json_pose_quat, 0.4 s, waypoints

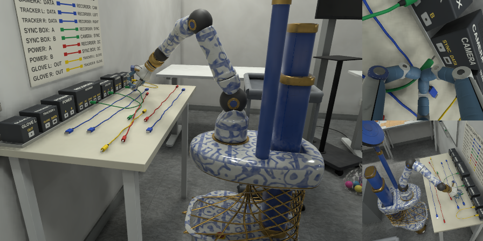R 597 -223 841, 71 -2 -71, 33 -88 35, 1, tips 0 -11 133, 5 2 131, -7 6 132. Base. Camera 74 1070 1156, 18 -92 -35, -98 -19 1
{"arm": {"position": [0.597, -0.223, 0.841], "rotation": [0.102, 0.896, 0.225, 0.369], "gripper": 0.001, "thumb": [0.000, -0.011, 0.133], "index": [0.005, 0.002, 0.131], "middle": [-0.007, 0.006, 0.132]}, "base": [0.000, 0.000, 0.000]}

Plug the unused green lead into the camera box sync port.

{"arm": {"position": [0.623, -0.226, 0.834], "rotation": [0.100, 0.916, 0.206, 0.330], "gripper": 0.000, "thumb": [0.000, -0.005, 0.129], "index": [0.001, 0.001, 0.128], "middle": [-0.001, 0.001, 0.128]}, "base": [0.000, 0.000, -0.001]}
